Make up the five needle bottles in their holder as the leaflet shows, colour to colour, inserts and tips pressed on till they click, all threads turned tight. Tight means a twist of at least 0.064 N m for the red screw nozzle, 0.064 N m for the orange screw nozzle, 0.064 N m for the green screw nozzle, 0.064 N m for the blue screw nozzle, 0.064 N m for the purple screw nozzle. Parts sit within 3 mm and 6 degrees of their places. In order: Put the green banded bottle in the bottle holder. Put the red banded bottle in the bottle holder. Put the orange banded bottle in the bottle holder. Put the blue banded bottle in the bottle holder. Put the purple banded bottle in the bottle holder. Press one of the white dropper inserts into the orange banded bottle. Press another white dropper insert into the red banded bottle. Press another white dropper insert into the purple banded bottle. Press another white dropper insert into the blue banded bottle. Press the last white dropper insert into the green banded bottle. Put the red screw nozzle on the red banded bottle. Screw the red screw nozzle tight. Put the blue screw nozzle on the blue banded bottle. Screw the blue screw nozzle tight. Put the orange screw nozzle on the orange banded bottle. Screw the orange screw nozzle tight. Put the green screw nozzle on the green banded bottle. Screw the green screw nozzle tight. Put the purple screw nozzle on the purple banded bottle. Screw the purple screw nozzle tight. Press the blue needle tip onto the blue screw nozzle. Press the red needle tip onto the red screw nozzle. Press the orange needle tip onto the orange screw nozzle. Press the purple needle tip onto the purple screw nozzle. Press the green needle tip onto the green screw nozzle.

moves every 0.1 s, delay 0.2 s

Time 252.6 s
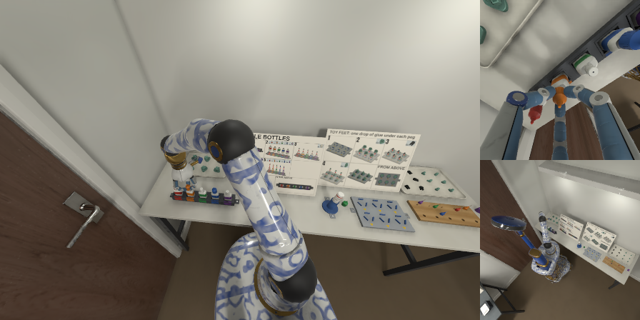C547 R439653359500600500512501401017t500483646i514507646m485509646e495552315

R500501500500554499500
R500500500500554499500
R500501500500555499500
R500501500499555499500
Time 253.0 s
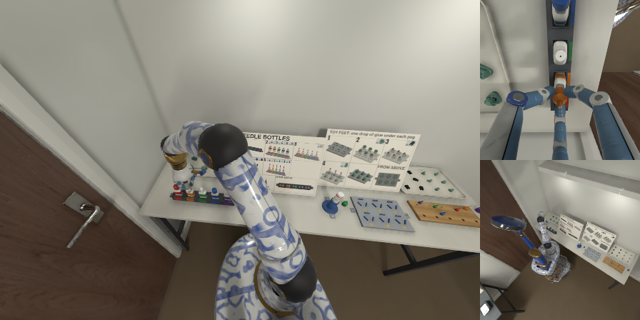C547 R439653359500600501434500425017t500484646i514507646m485509646e491552311

R500501500499554499500e487502489
R500501500500554499500m506495497
R500501500500555499500
R501501500500555499500
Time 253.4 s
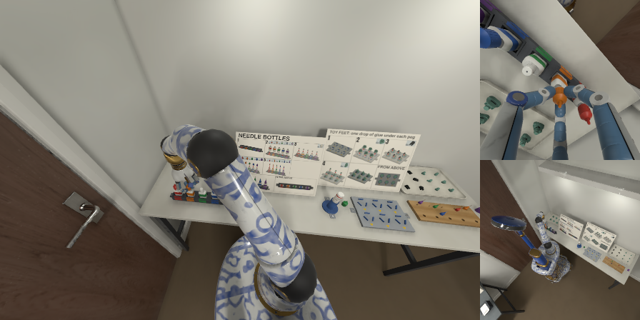C547 R439654358500600500400500500017t500483646i514507646m485509646e486552306

R500501500500554499500
R500501500500554499500
R500501500500554499500
R500501500500555499500
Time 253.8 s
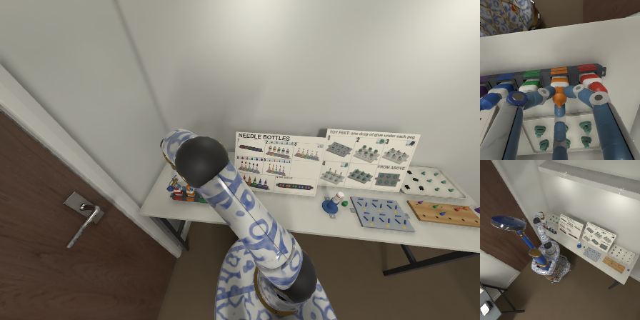C547 R439654358500600500434500575017t500483646i514507646m485508646e482553302

R500501500500555499500e487505488
R500501500500554499500
R500501500501554499500
R500501500501555499500
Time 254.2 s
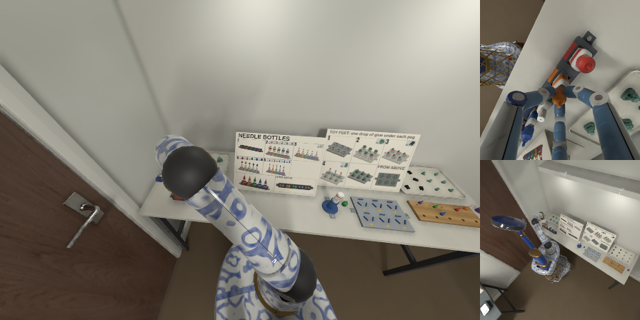C547 R439654358500600500523500597017t500483646i514507646m485508646e476555297

R500501499500555500500
R500502499500554500500
R500502500500554499500e486510488
R500501500500555499500
